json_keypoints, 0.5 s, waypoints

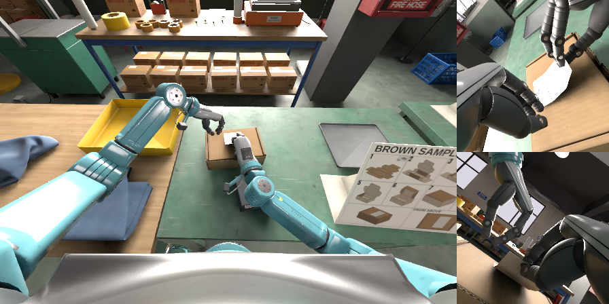R 499 -25 925, 75 19 -63, 63 7 77, 0, tips 16 40 122, 21 49 124, 5 50 123. L 556 54 925, 2 -6 -100, -37 93 -7, 6, tips 15 -36 124, 21 -57 125, 4 -58 125. Base. Head 0 54. Camera 132 0 1378, 58 0 -81, 0 -100 0
{"right": {"points": [409.5, -48.1, 1001.0, 493.0, -25.6, 917.2, 505.7, -24.2, 932.5], "thumb": [15.6, 40.5, 122.0], "index": [21.2, 49.1, 123.8], "middle": [4.7, 50.0, 123.4]}, "left": {"points": [553.0, 61.8, 1044.4, 551.1, 66.5, 923.8, 560.6, 42.3, 925.5], "thumb": [15.4, -36.2, 124.2], "index": [21.0, -57.1, 125.2], "middle": [4.2, -57.6, 124.9]}, "base": [0.0, 0.0, 0.000], "head": [0.002, 0.950]}

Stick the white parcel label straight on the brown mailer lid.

{"right": {"points": [403.8, -48.7, 983.7, 487.1, -26.3, 899.6, 499.8, -24.8, 915.0], "thumb": [19.3, 69.6, 106.8], "index": [18.2, 26.4, 109.8], "middle": [4.9, 40.3, 117.7]}, "left": {"points": [553.0, 58.6, 1043.8, 551.2, 63.3, 923.2, 560.9, 38.8, 925.0], "thumb": [15.6, -35.8, 124.3], "index": [21.0, -57.2, 125.2], "middle": [4.3, -57.6, 124.9]}, "base": [-0.1, 0.0, 0.000], "head": [-0.001, 0.949]}
